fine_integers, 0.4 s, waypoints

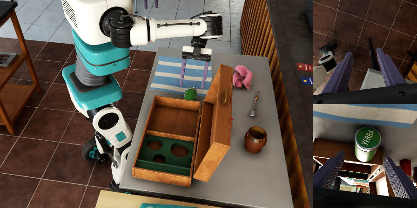R 344 -274 79, -51 -57 -64, 75 -66 0, 84. L 449 300 179, 0 0 -100, 98 -20 0, 50. Base. Camera -312 -1118 973, 35 63 -69, 87 -49 0
34449,-27364,7886,23422,10588,-10935,8407,44912,29966,17858,24286,19911,-47,5001,0,0,0

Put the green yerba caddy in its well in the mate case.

33397,-28545,3497,23384,10637,-10925,7636,44916,29956,17875,24310,19878,-77,5001,-16,5,-3
